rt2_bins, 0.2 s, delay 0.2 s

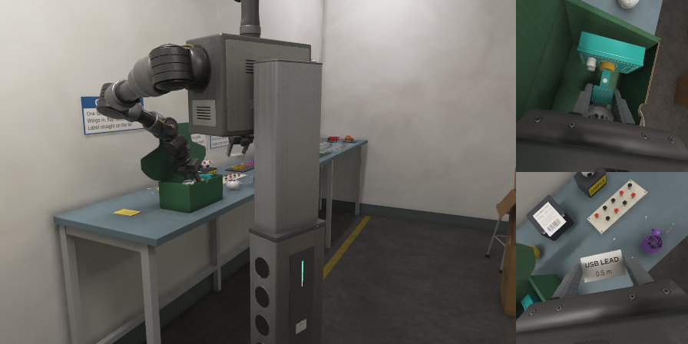R 572 -348 190, 56 -10 -82, -17 -98 0, 74. L 503 -69 91, 12 -48 -87, -90 -42 11, 35. Base. Camera -870 781 457, 74 -65 -20, -66 -75 0

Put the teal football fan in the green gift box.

0 128 128 128 128 128 128 90 126 127 116 127 132 128 189 128 128 128
